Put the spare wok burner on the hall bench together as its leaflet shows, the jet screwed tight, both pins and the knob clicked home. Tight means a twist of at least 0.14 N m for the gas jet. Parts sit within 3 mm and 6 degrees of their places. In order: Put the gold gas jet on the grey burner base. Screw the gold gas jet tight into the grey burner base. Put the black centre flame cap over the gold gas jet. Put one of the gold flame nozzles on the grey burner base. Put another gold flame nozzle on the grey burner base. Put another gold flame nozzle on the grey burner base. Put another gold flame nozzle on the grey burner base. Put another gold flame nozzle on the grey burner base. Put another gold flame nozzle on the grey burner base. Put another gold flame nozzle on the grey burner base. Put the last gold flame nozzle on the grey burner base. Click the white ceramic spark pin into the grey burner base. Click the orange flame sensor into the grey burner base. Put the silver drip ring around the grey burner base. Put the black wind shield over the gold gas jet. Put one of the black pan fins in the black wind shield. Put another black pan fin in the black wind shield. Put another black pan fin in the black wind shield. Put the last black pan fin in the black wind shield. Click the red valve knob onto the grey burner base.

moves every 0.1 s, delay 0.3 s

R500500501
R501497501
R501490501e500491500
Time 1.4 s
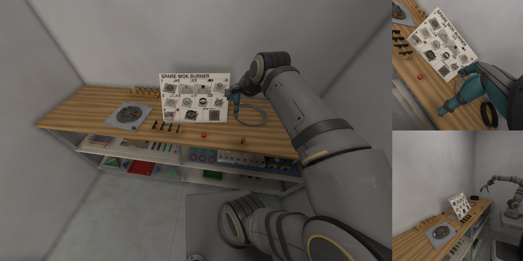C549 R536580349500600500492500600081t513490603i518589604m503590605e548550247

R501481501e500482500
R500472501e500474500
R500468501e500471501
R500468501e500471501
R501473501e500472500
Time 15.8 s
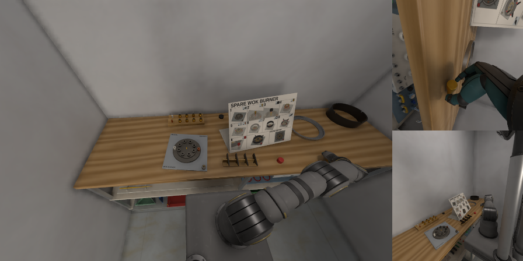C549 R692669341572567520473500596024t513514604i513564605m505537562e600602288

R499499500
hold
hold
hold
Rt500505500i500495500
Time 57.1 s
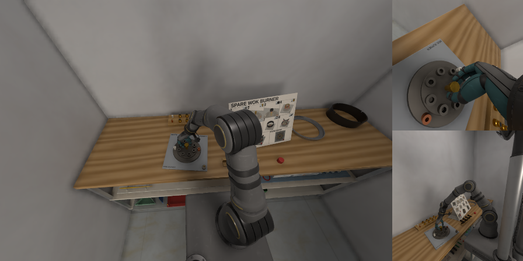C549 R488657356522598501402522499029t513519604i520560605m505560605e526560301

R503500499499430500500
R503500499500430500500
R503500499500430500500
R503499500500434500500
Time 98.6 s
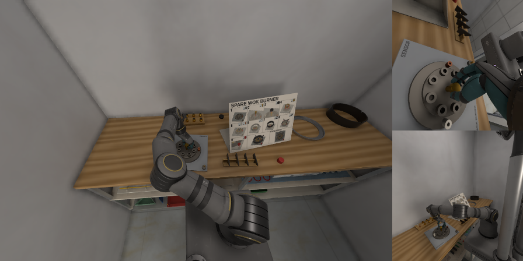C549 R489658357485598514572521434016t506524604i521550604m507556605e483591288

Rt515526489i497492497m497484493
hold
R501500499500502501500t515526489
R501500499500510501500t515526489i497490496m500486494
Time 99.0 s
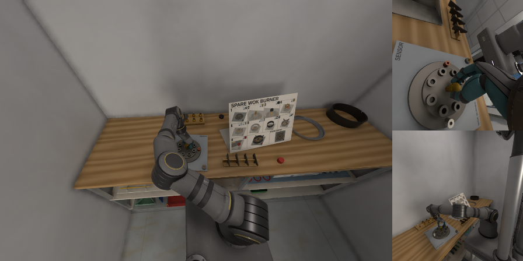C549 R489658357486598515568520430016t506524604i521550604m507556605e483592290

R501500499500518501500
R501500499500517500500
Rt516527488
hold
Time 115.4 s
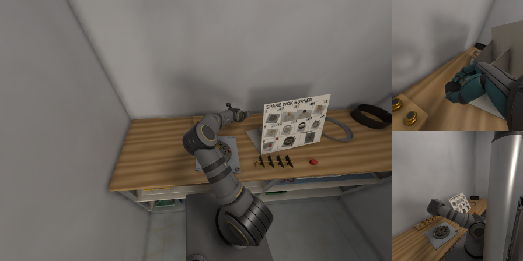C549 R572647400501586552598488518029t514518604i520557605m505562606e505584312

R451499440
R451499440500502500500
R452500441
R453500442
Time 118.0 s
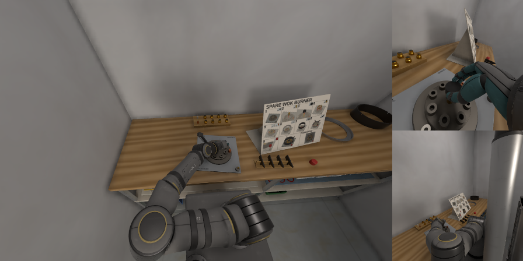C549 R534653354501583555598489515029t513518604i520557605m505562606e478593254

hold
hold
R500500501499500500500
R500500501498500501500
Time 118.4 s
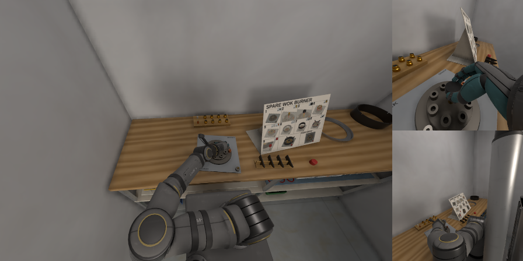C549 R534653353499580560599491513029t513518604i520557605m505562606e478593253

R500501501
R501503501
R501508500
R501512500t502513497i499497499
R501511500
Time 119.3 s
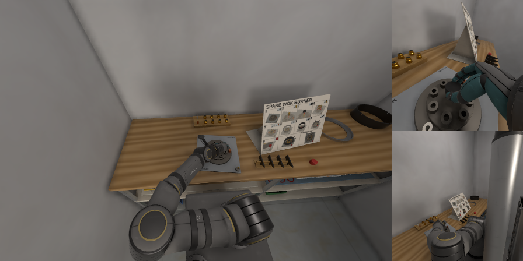C549 R534656353498581559599492513029t514518604i520557605m505562606e478593254

Rt499517496i499494499m500487496
Rt499509498i500497499m500494498
Rt500499500i500500499m501500500
Ri500501500m500501500
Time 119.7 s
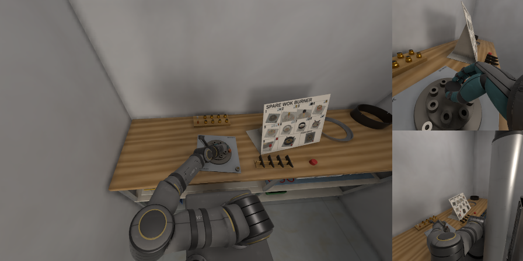C549 R534656353498581559599492513029t515518604i520557605m505561605e478593255

Rt500499500i500502500m500502500
Rt500498500i500503501m500502500
Rt500497500i500504500m500503500
Rt499494500i499510500m500505500
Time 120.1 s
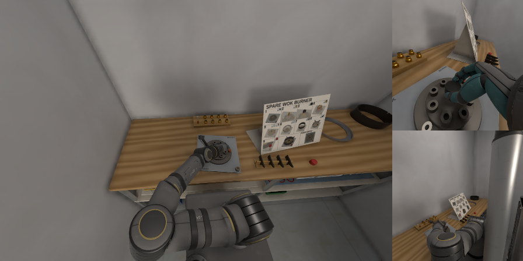C549 R534656353499581559599492513031t515516604i520557605m505562606e478593255

Rt498496500i499511500
Ri499509500m500502500
Ri500502500
Ri500498500
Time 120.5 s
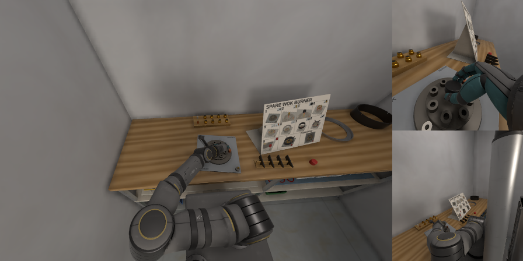C549 R534656353498581559599492513039t515513604i520562605m505566606e478593255

hold
R501490502
R502474504499499500500
R505465516498497500500
R511468537495494500500
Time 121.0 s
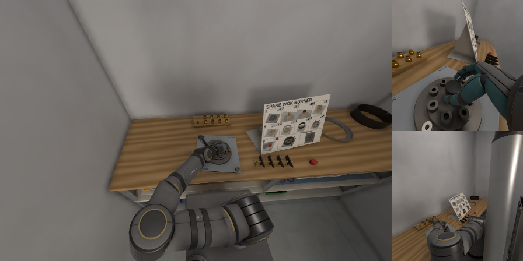C549 R534656353498581559599492513045t513511604i520568605m505568606e478593255

R518479558492491500500
R523488572490488499500
R526494577489485499500
R526496579488483499500
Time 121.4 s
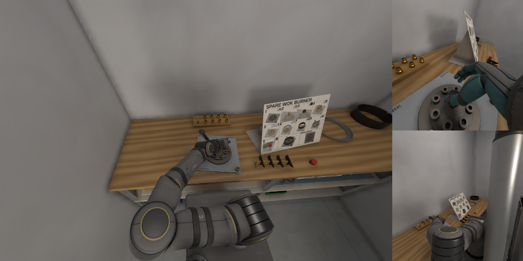C549 R535648358497582557598492517045t513511604i520568605m505568606e480587258

R526497580487482499500
R526497580487481498500
R525498580487481497500
R525500579488482496500
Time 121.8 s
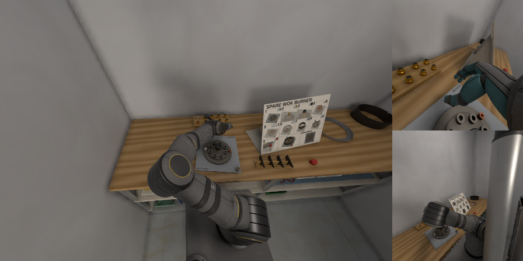C549 R542646380491589545595494531045t513511604i520568605m505568606e490576285

R523508576489483496500
R522521571490485496500
R517532556492488497500
R511540535494491498500
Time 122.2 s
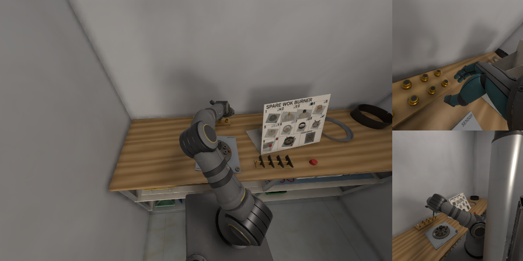C549 R549645406487595528586497550045t513511604i520568605m505568606e506577308

R505536517497494499500
R501524506
R500512502
hold
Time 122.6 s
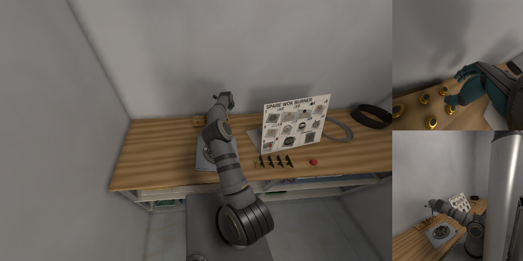C549 R555653425488598516578499562045t513511604i520568605m505568606e522593324

hold
hold
hold
hold
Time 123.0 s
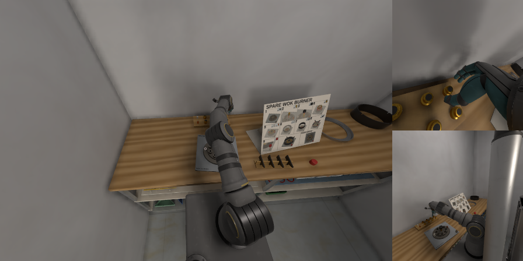C549 R556659426488598514576500565045t513511604i520568605m505568606e524597326

hold
R500500499
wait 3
Rt499503500i500497500m500497500
Rt499505500i500495500m500495500
Rt500505500m500494500
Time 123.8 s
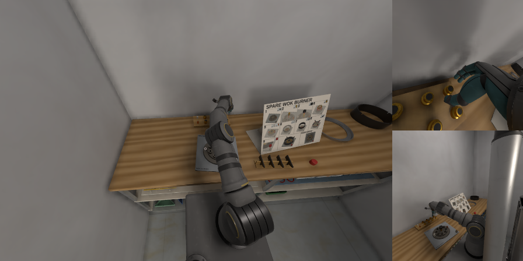C549 R555659426488598515576500565045t513511604i520568605m505568606e524597326

Rt500504500i500495500m500494500
Rt500504500i500496500
R500499500t500505499i500498500m500497499
Rt502520495i499491498m500490496
Rt500502500i500499500m500498500
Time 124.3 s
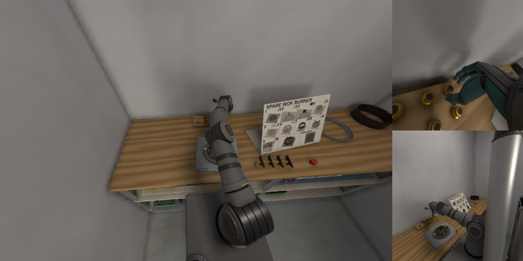C549 R555659426488598515576500565034t513516604i520563605m505562606e524597326

Rt501512497i500493499m500494499
R501502501t499491502i501504501m500505502
R501505501
R501515501
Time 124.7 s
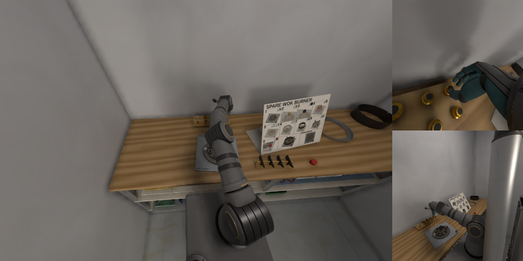C549 R555659426488598515576500565015t514528602i519556604m505555604e524597326

R501523501500500501500
R501521500
R501513500
hold
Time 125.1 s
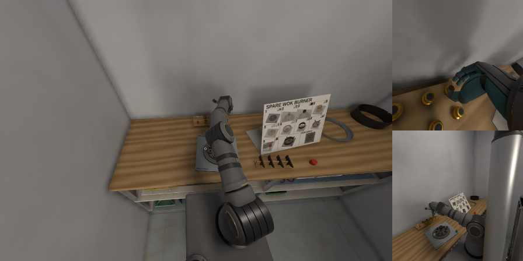C549 R555660426488598515576500565026t513521604i520559605m505559605e524598326

hold
hold
Rt500505500i500495500m500495500
hold
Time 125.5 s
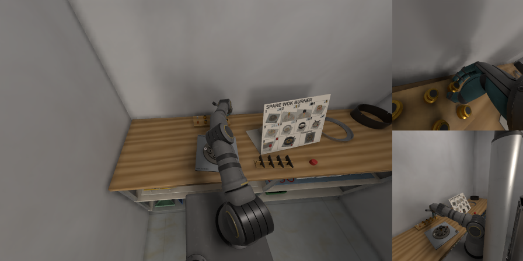C549 R555666427487598515576500565028t513519604i520560605m505559605e525601327

Rt500505500i500495500m500495500
Rt500504500i500495500m500495500
R500501500t500499500i500497500m500495500
Rt500503499i500498499m500499499
Rt501510497i499497498m500497498
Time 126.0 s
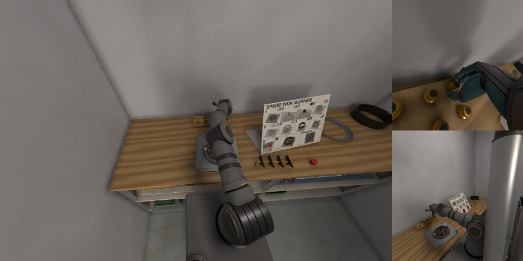C549 R555666427488598515576500565019t513523605i520555606m505555605e525601327

Rt502516495i499495498m500496497
R500491500500498500500i499494498m500494498
R500474500500495500500
R500453497500488500500t500508498i499495499m500496499
R499438490500479500500e506448484
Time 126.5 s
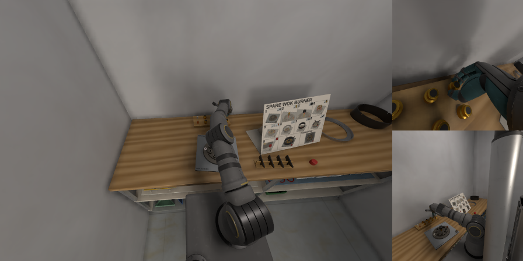C549 R555666427488598514576500565017t513525604i520554605m505554604e525601327

R497436476500470501500
R493445458500462501500t501510498
R489459445500457501500t501511497i499494498m500495498
R486471437500454500500t501513496m499494498
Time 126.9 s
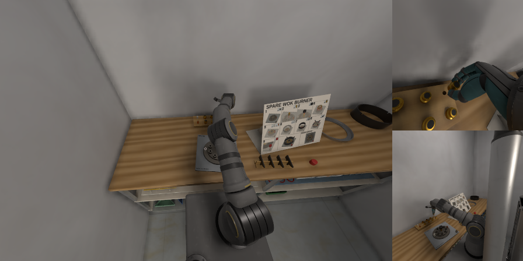C549 R555652425486598512566500575017t513525604i520554605m506554605e526592325

R484480436500452500500i499493498
R484486436500452500500
R484491437500452500500
R485494438500452500500
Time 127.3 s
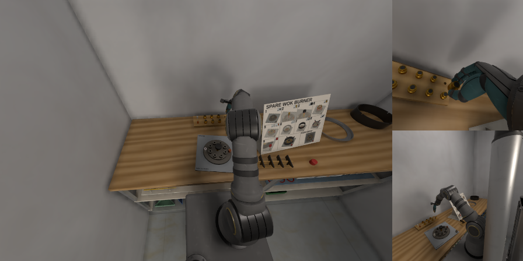C549 R552639408481598505526500597017t513525604i520554605m505554605e534567312

R486497438500452501500
R486498437499453501500
R486499435499453501500
R485499432499453501500
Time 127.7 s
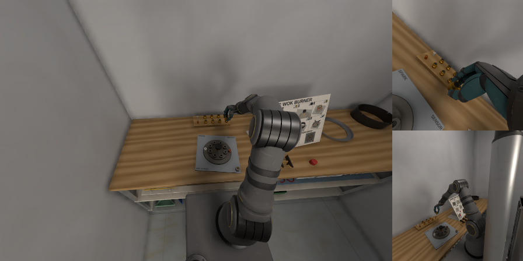C549 R547636387483598495473500596016t513525604i520554605m505554605e545557299

R485503430499454501500
R485508427499456501500
R486521434498460501500
R489539449498467501500e499503508
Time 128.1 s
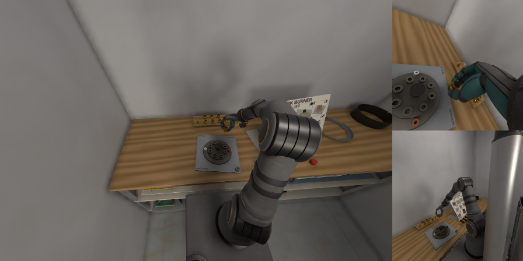C549 R542636366487598487429500570016t513525604i520554605m505554605e548553291

R493551467498477501500
R497552483498487500500
R499540493499494500500
R500523498
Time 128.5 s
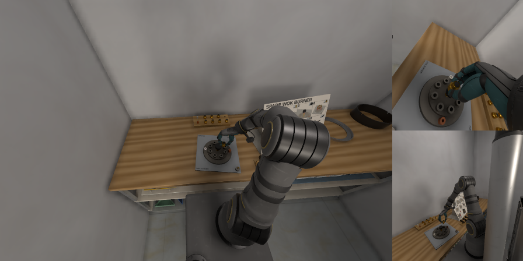C549 R538644346494598483406500534016t513525604i520554605m505554605e547552288

hold
Rt500508498i499495499m501496499
hold
hold
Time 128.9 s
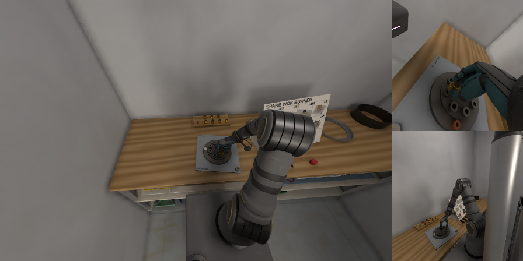C549 R538656343495598481404500527016t513525604i520554605m505554605e549555295

R502500500501500500500m500496498
R502501499503500500500
R502502499
R501503500
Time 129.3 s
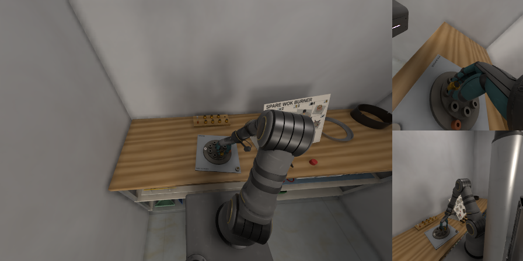C549 R538656343495598481404500527017t512525604i520554605m506554605e549556296

R501505501
R501508500
R501510500
R500510500
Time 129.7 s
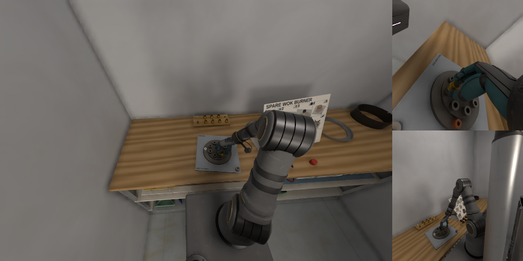C549 R538657343495599484404499526017t512525604i520554605m506554605e549555295

hold
hold
R501501500
hold
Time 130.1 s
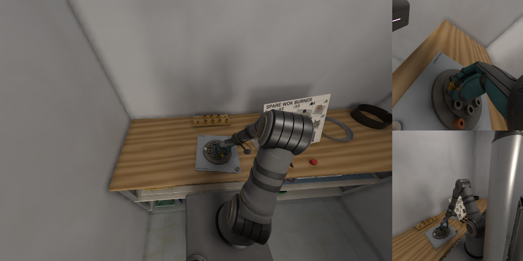C549 R538660343495599484404499527017t512525604i520554605m506554605e550557297

hold
hold
Rt501506499i499496499m500497499
Rt500502500i500499500m500499500
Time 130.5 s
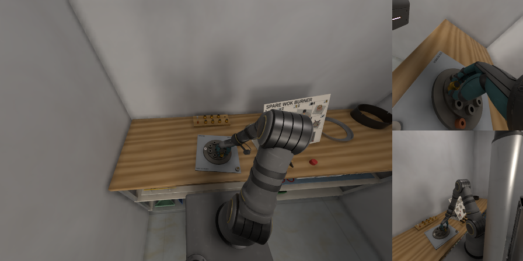C549 R538661343495599484404499527017t512525604i520554605m506554605e550557297

Rt500499500i500501500m500501500
Rt500499500i500501500m500501500
Rt500498500i500502500m500502500
Rt500498500i500502500
hold
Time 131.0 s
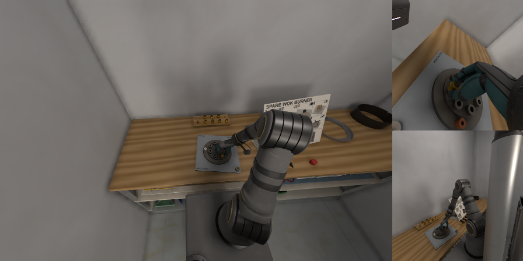C549 R538661343495599484404499527019t512524604i520555606m506555605e550557297

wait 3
R500497501
R500484501500503501500
R500469503500507500500i500501500
R502458516500516500500t501499500
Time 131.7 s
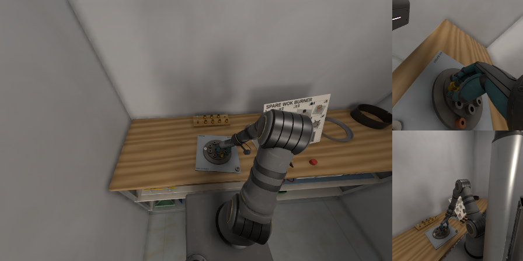C549 R538661343495599484404499527024t512522604i520558606m506557605e550557297

R503455532500525500500m500501500
R504464549499534500500
R504476558500540501500
R504488561500542501500
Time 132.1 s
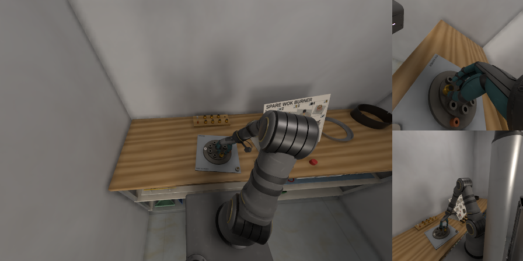C549 R538653344494599485406499533024t512522604i520558606m506557605e548554292

R504495560500543500500
R505498558500543500500
R504499556500544500500
R504500555501544500500
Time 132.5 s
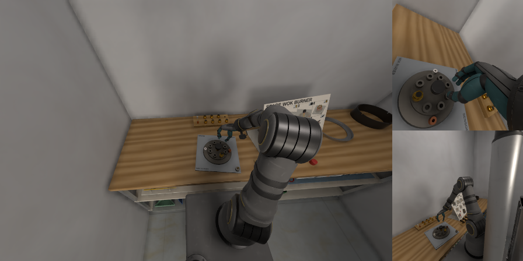C549 R539644361488598488426499567025t513521604i520559606m506558605e547553291

R504500554501544500500
R504501554501544500500
R504501554501544500500
R504501556501544500500
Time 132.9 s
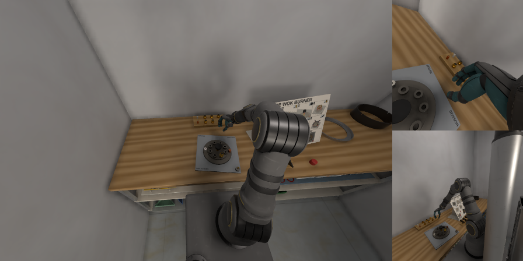C549 R540643379483598493466500594025t513521604i520559606m506558605e545555295

R503501558501544499500
R503503562501544499500
R502506564501543498500
R501518560502540498500
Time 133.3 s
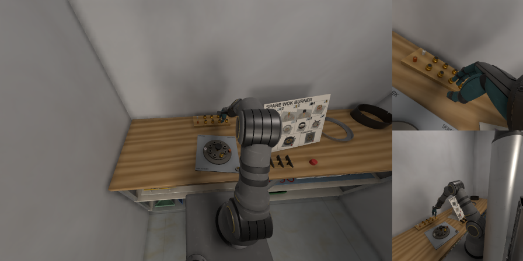C549 R542644397481598501514501599025t513521604i520559606m506558605e536560303

R500531552502535498500
R499541534502525498500
R499541518501516499500
R499530506
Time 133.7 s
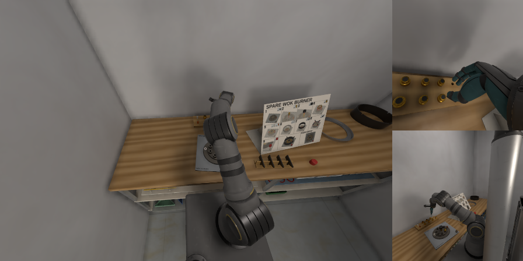C549 R543645417483598510558502581025t513521604i520559606m506558605e519578316

hold
hold
hold
hold
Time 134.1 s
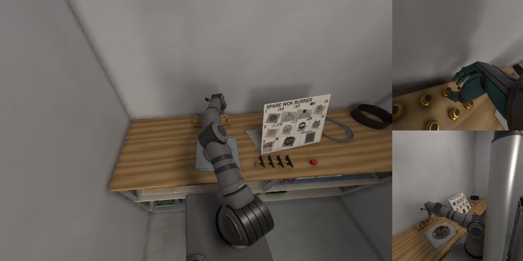C549 R543657425487598514575501566025t513521604i520559606m506558605e518597324

R501500500
R501501500t500498500i500501500m500501500
R502503501
R502510501
R501521500500501500500
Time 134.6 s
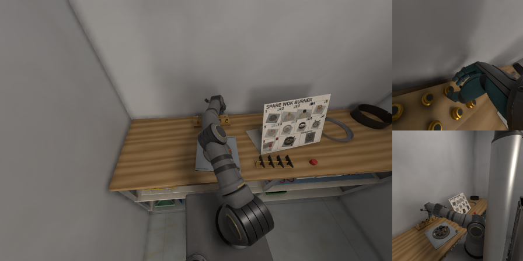C549 R543659426487598514576500565026t513521604i520559606m506558605e517598324

R501524500
R500517500
hold
hold
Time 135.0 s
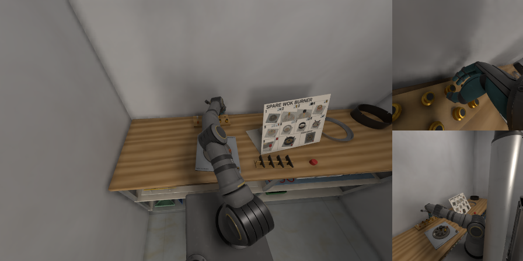C549 R543663426488598514576500565028t512519604i520560606m506559605e518599325

Rm500501500
hold
Rt500503500i500496499m500498500
Rt500505500i500494499m500496500
Ri500494500
Rt500504500m500496500
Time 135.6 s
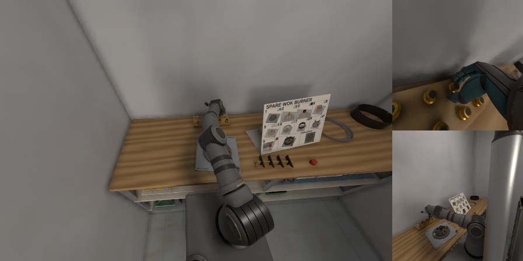C549 R543666426488598515576500564028t512519604i520559606m506559605e518602325

Rt500499500i500496500m500496501
Ri500499500m500496501
Rm500496501
Rm500495500
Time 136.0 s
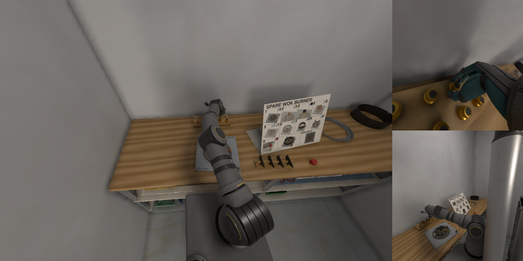C549 R543666426488598515576500565020t512522605i520554606m506555605e518602325

R500502499t500502500i499499500m500499500
Rt501509498i499496499m499497498
Rt501514497i499493498m499495498
Rt501517495i499492497m499493497
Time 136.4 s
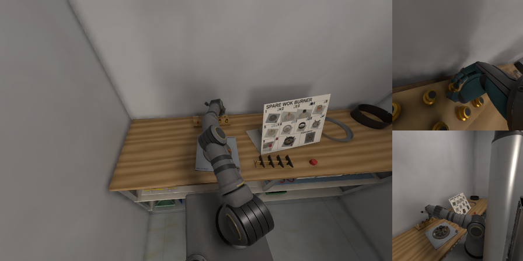C549 R543665426488598515576500565020t512520605i520553606m506552606e518602325

R500498500t501515496
R500485500500498500500t501515496
R500468499500495500500t502515496
R499450491500489500500t501511498i499494499m500495499e496459487
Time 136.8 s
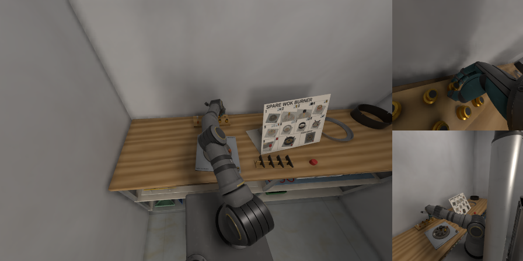C549 R543666426488598515576500565016t512523604i520552605m505552605e518602325

R498442480500482500500e495443478
R495447463500475500500t501511497m500495498
R492459447500470500500t502513496i499493497m500494497
R490474434499466500500t502515496i498492497m500493497
